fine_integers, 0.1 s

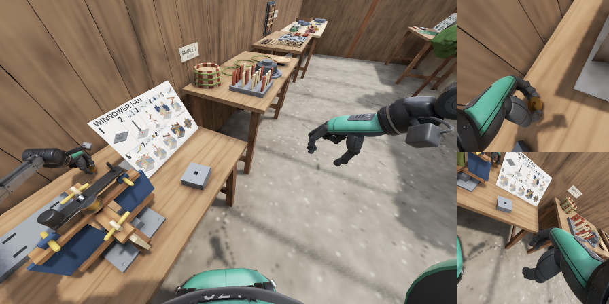R 381 -281 291, 0 1 -100, 76 64 0, 50, tips 15 14 124, 24 79 125, 6 79 125, -10 40 66, -22 39 59. L 572 587 39, 0 -1 -100, -87 -49 0, 27, tips 15 -26 124, 24 -67 125, 6 -69 125, -9 -41 57, -21 -41 52. Base. Head -3 41. Camera 124 -5 591, 68 -4 -73, -6 -100 1
38150,-28090,29128,-13230,-28461,-73,4992,1472,1440,12396,2381,7934,12522,612,7930,12488,-974,3985,6602,-2150,3925,5934,57211,58665,3868,27061,-15885,85,2707,1522,-2598,12416,2420,-6740,12540,623,-6872,12516,-945,-4100,5733,-2130,-4063,5188,0,0,0,-591,7236

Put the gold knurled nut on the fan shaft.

38111,-28107,29142,-13233,-28466,-77,4981,1477,1440,12397,2378,7943,12521,609,7935,12485,-978,3977,6602,-2132,3925,5937,55634,56767,7668,26814,-16286,88,1175,1576,-3954,12062,2301,-6111,12372,622,-6123,12266,-1042,-4164,5627,-2099,-4069,5172,-1,-1,-1,-587,7237
